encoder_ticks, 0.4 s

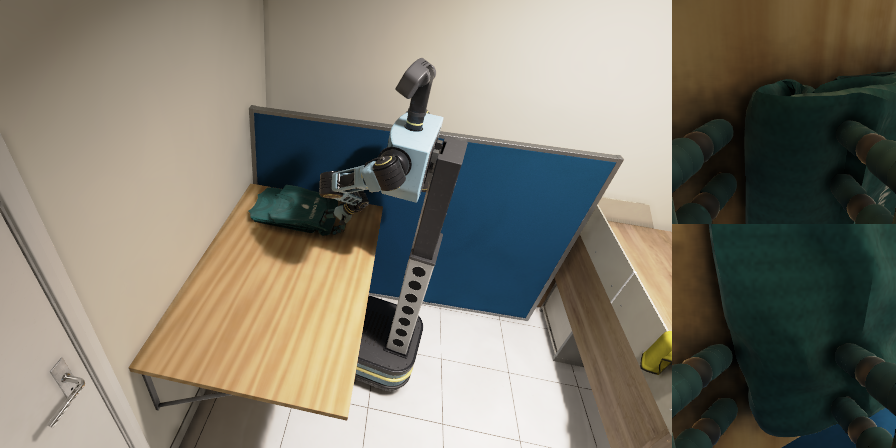R joints -26 -2 4 105 11 -46 -20, 395 -228 39, 56 10 -82, 81 14 57, 59, tips 19 -38 131, 19 37 131, -19 38 131, -19 -38 131. L joints 59 -10 -132 79 -151 76 135, 352 -41 38, 56 10 -82, 81 15 57, 59, tips 18 38 131, 19 -37 131, -19 -38 131, -19 38 131. Torso joints 854. Base. Camera -122 1400 1259, 23 -75 -62, -93 -35 8
1755,2027,2090,3246,2179,1525,1824,59,19,-38,131,19,37,131,-19,38,131,-19,-38,131,2721,1935,549,2952,335,2911,3581,59,18,38,131,19,-37,131,-19,-38,131,-19,38,131,854,0,0,2048

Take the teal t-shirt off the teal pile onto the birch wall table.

1757,2027,2090,3241,2177,1526,1824,59,19,-38,131,19,38,131,-19,38,131,-19,-38,131,2717,1932,546,2945,332,2911,3581,60,18,38,131,19,-38,131,-19,-38,131,-19,38,131,854,0,0,2048
